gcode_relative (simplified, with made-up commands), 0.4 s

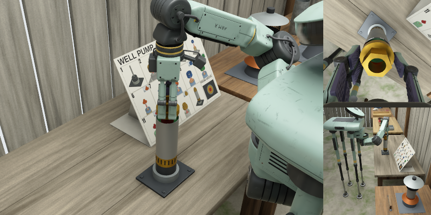R 522 52 247, 0 0 -100, 71 -70 0, 59. Base. Camera -32 554 740, 63 -54 -56, -65 -76 2

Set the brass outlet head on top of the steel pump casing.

G91 G1 X-0.1 Y0.9 Z-12.8 A0.0 B0.0 C0.2 S49.0
